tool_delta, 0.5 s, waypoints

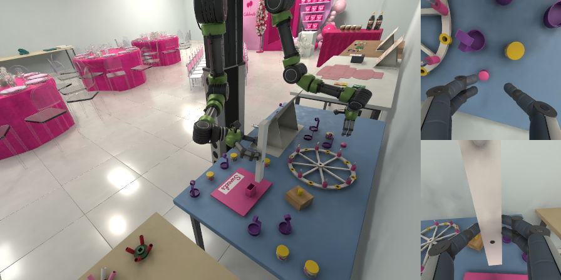R 144 473 607, 76 26 -60, -62 -1 -79, 30, tips 0 -24 144, 12 23 146, -12 23 146. L 711 648 972, 0 100 0, 41 0 91, 44, tips 0 31 146, 12 -30 146, -12 -30 146. Base. Camera 740, -5 55 83, 100 9 0

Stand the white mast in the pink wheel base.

R499504503500500500485t500521492i500482494m500482493 L499497501500500500501t500499500i500500500m500500500 B488535454
